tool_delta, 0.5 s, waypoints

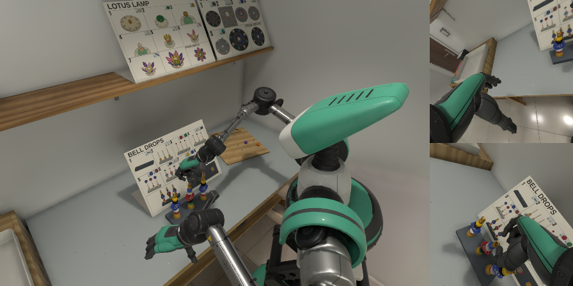R -104 719 768, -2 100 0, -96 -1 28, 13, tips 18 27 107, 17 67 108, 7 43 74, -10 40 66, -21 40 59. L -112 652 411, 1 100 -1, 95 -1 -31, 96, tips 15 12 123, 21 -106 124, 4 -106 125, -13 -107 122, -28 -104 102. Base. Camera 883, 0 56 83, 100 0 0

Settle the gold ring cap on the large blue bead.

R500500514500500500501t500500500i500501500m500501500r500500500l500500500 L500500500
